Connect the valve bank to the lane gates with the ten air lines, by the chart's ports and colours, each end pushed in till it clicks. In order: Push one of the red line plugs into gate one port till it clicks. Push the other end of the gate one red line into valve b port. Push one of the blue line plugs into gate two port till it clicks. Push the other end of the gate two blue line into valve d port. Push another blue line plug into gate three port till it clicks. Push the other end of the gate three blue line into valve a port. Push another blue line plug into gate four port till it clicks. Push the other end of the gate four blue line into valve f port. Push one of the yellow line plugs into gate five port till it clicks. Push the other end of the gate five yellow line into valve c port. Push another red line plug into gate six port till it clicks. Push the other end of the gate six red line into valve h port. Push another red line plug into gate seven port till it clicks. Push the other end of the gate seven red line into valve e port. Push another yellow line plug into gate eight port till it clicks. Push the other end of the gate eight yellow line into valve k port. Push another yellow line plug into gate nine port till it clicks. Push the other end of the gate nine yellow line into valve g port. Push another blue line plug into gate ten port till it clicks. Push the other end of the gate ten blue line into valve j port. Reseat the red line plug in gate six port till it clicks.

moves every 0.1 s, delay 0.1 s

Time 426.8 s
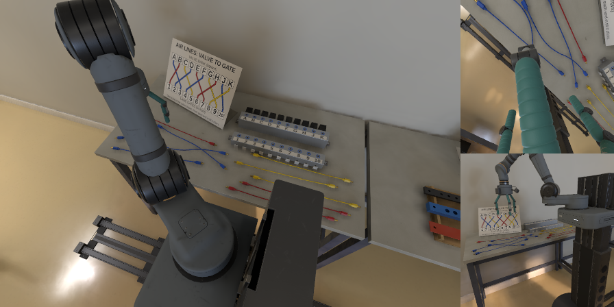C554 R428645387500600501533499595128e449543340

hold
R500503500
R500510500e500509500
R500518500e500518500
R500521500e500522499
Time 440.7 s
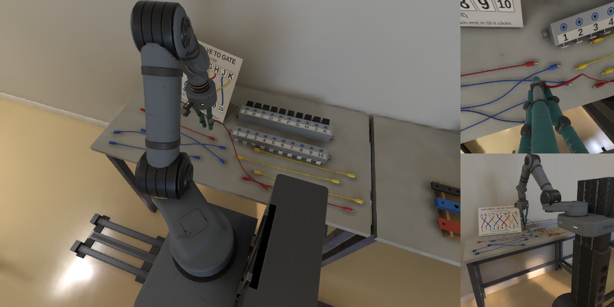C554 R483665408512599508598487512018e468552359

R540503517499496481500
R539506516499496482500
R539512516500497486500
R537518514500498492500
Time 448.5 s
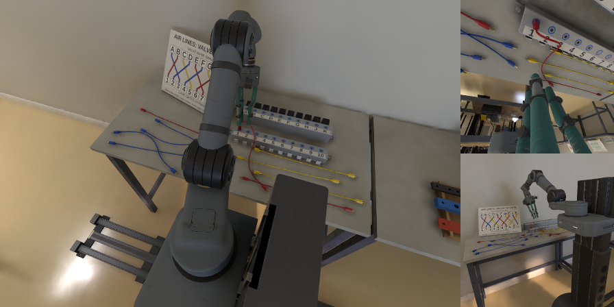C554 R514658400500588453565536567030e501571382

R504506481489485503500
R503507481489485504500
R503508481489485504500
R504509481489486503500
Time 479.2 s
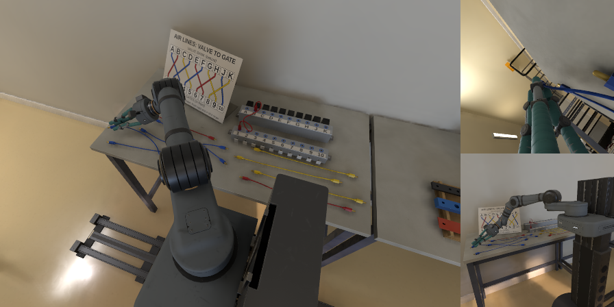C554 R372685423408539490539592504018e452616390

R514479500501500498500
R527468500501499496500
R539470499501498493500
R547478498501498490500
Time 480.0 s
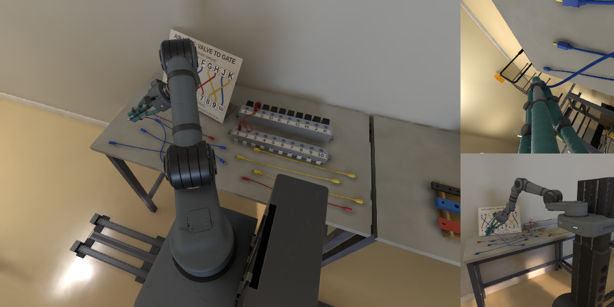C554 R406669420420559493558581507018e469580388

R553497484501498488500
R553499484501498488500
R552499483501498487500
R552500483501498487500
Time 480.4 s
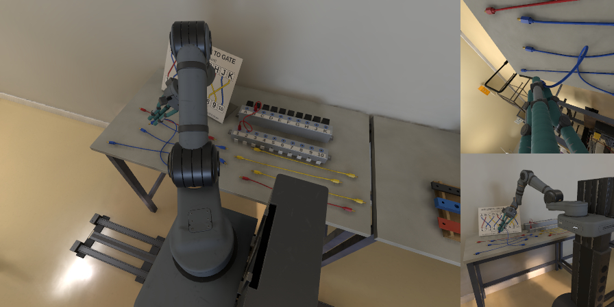C555 R429668412431572494572569510018e479568381

R552501482501499488500
R553501482501499488500
R552500482501498487500
R553501482501499487500
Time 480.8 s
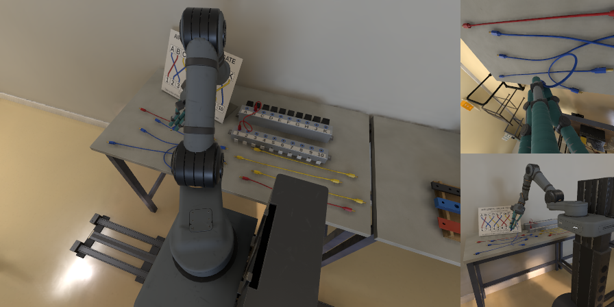C555 R451668404445584495583555513018e487559373

R552501482501499487500e519484482
R553501482502499487500
R554501482502499487500
R553501482501499488500
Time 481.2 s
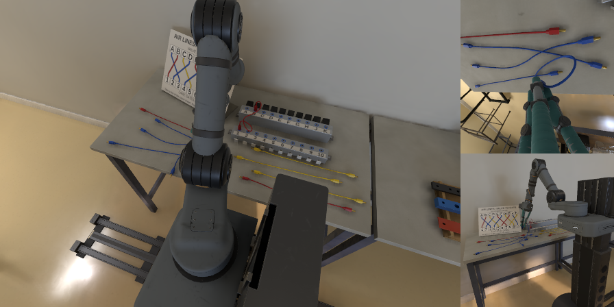C554 R474668396461592498591539515018e495552365

R552501483501499487500
R553501483501499487500
R553501482501499487500
R553501482501499487500
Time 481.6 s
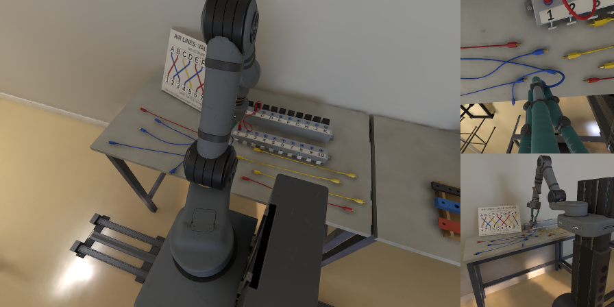C555 R497668388478598500596522517018e501548357

R553501483501499487500
R553501483501500487500
R553501483502500487500
R553501483502499487500
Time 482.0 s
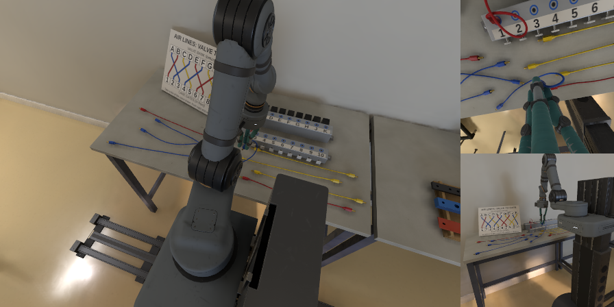C555 R519668380496600503598504518018e507545350

R555501483501499487500
R551500491501500487500
R543498508502500487500
R525496524501499487500
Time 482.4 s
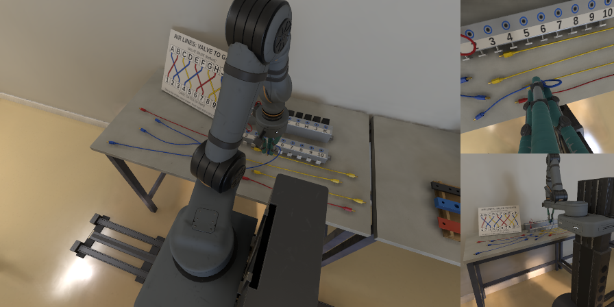C554 R540668378513599506597486518018e511545349

R499494536501499487500
R478494543502500486500
R468494544502500487500
R467496543502500489500
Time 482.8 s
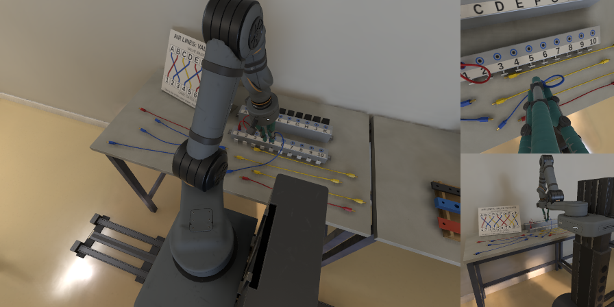C555 R534666394530595508593469519018e497549357

R468499544502500492500
R469504542502499495500
R472511537501499498500
R478517528
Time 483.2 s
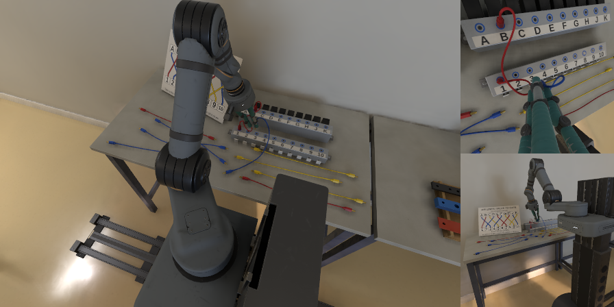C555 R521668412538592509590462518018e484556368

R487519516
R495516506
R499508501
hold
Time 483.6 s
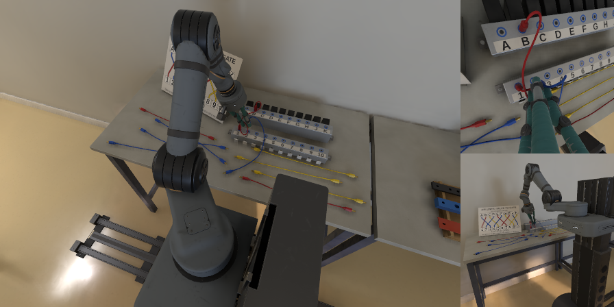C555 R517675416537592509590462518018e482561373

hold
hold
hold
hold
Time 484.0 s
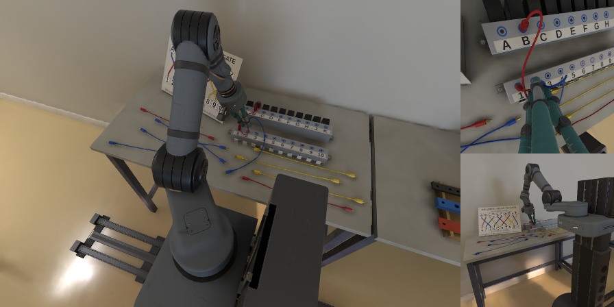C555 R517675416537592510591462518018e482561373

R501507499498501501500
R500513499497501501500
R500512500
R500507500
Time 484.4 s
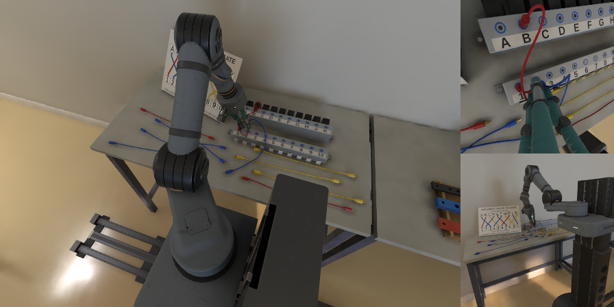C555 R517679416536593506591463519018e483564375

R500505499500500501500
R500506499
R501507500500500500500
R500507500
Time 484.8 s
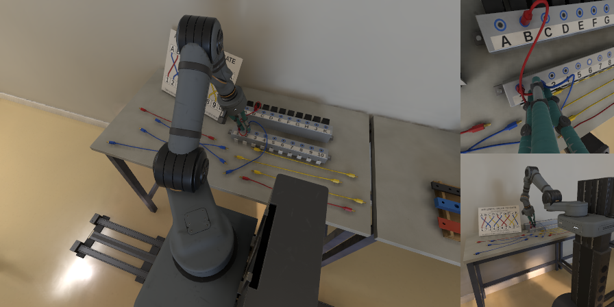C554 R517681416536593507591464519018e483565376

hold
R500503500
hold
hold
R501501500498500507510
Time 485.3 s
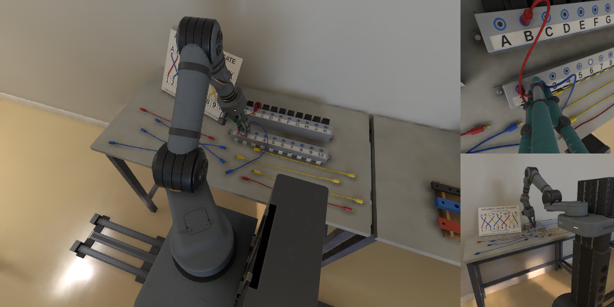C554 R517682416536593507591463518018e483566377

R502500500497500514504
R506500501497500517500
R506500502497500517500
R505501502497500517500
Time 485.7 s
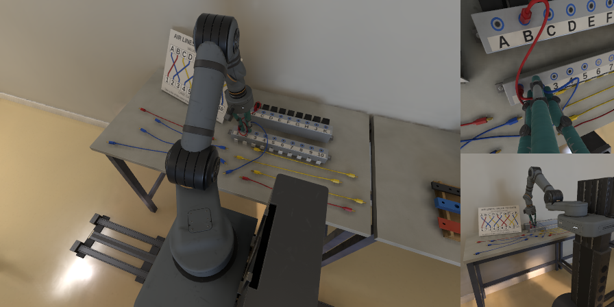C554 R519682416516599502597484519022e496565377

R504501502498500517500
R503500502499500511500
R502500501500500505500
hold
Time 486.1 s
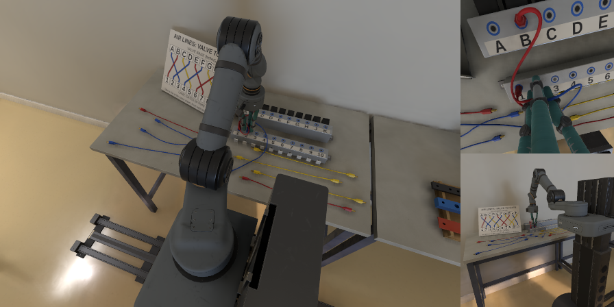C554 R521682416500600499598500520022e505567378

R499500500501500500478
hold
hold
hold
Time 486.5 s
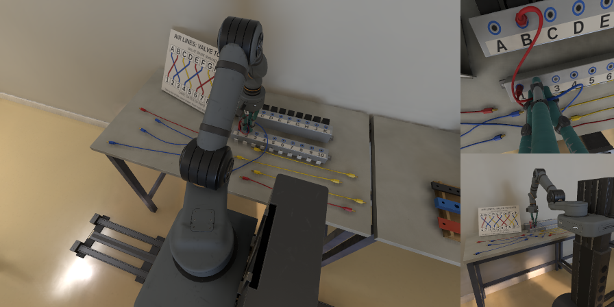C554 R521682416501600500598499520013e506567377

hold
hold
hold
R500503500
R500506500
